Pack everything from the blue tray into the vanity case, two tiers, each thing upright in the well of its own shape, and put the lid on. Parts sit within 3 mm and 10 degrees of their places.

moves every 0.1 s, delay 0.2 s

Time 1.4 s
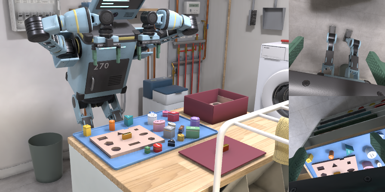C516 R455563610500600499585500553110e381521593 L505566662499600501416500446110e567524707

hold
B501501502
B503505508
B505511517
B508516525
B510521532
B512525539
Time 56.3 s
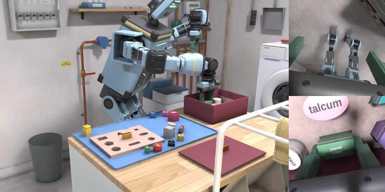C516 R584622632501600500418501443062e513559600 L580566736499600500462500408110e605524808

R500493500
R499477499
R496462497
R488455493
R478460487500499501500
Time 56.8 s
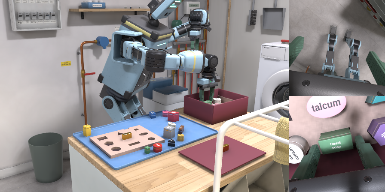C516 R583613631501600500418501443062e512556599 L580566736499600500462500408110e605524808

R467475481e465487488
R458490475500498500496
R450500470500498500500
R445505468500498500496
R444507467500498501500
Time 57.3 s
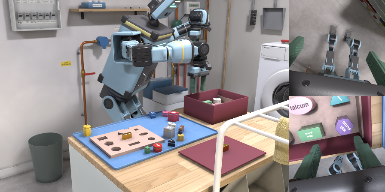C516 R564601620501600500420501440058e491551593 L580566736499600500462500408110e605524808

R444506467500498501497
R444506467500498500500
R444506467500498500497
R444506467500498501500
R444506467500498501496
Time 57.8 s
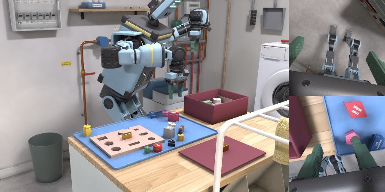C516 R533605602501600501422501437048e456552595 L580566736499600500462500408110e605524808

R444506467499498500500e450502524
R444506467499498500494
R444506467500498500500
R444506467500498501500
R445505467500498501500e470501525
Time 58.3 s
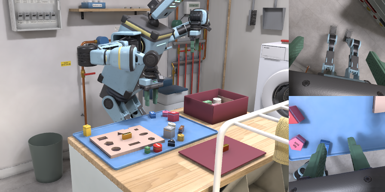C516 R503609584501600501424501434038e429552609 L580566736499600500462500408110e605524808

R444505467500498500500e475503523
R444506467500498500500e480501520
R444507467499498501500e485499516
R444506467499498501500e489501513
R445505467499498500500e494501507
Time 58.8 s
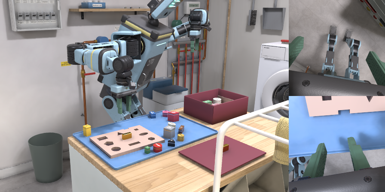C516 R472613567501600501427501432038e417553620 L580566736499600500462500408110e605524808

R444506467500497500500e498501502
R448505469e500501500
R458505475499498500500e502502498
R471503482e503502496
R486501491
